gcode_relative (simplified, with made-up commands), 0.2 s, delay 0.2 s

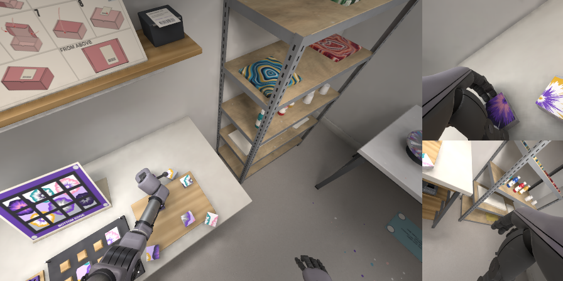R 213 -319 182, 0 -16 -99, 98 18 -3, 96, tips 15 -12 123, 26 105 124, 5 106 125, -16 106 122, -40 102 103. L 487 403 21, 0 0 -100, -58 -81 0, 59, tips 15 -10 124, 24 -83 125, 5 -84 125, -11 -40 66, -27 -37 59. Base. Camera 228 14 956, 52 11 -85, 21 -98 0

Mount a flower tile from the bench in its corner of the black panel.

T2 G91 G1 X-0.2 Y-0.3 Z-0.5 A0.0 B0.0 C0.0 S37.1
T2 M100 (thumb) 1.0 -10.0 -1.5
T2 M100 (index) -0.8 3.1 -0.4
T2 M100 (middle) 0.0 3.4 -1.4
T2 M100 (ring) 0.0 0.0 -1.1
T2 M100 (little) 0.0 -0.5 -1.0
